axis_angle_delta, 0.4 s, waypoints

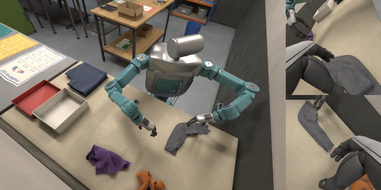R 601 -158 931, 0 0 -100, 32 95 0, 60, tips 15 9 125, 21 84 126, 4 84 125. L 500 169 890, 1 -8 -100, -12 99 -8, 94, tips 15 8 124, 21 -101 126, 4 -101 126. Base. Camera 928 -207 1684, -62 0 -79, -9 99 7

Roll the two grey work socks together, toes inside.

right position: 0.0 0.0 0.0; gripper: 6.0; thumb: 0.0 0.0 0.0; index: 0.0 -0.1 0.0; middle: 0.0 -0.1 0.0
left position: -0.6 3.5 -0.8; rotation: 1.00 0.04 0.09 0.4; gripper: 8.5; thumb: 0.0 -0.5 0.0; index: 0.0 0.2 0.0; middle: 0.0 0.6 -0.1
base: 0.0 0.0 0.0
